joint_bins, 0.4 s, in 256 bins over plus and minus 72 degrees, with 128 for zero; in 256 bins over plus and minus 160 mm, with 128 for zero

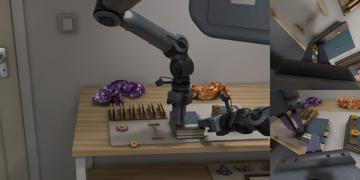R joints 30 -2 -105 54 20 -2 -133, 359 244 68, 40 82 -41, 90 -44 0, 0. L joints 34 58 -75 98 -57 -31 14, 328 325 75, 0 0 -100, 97 -23 0, 21. Torso joints 774. Base. Camera -919 -149 731, 82 43 -38, 47 -88 1

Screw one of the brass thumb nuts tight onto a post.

128 128 128 128 128 128 128 0 138 129 114 129 133 131 41 0 128 128 128 128
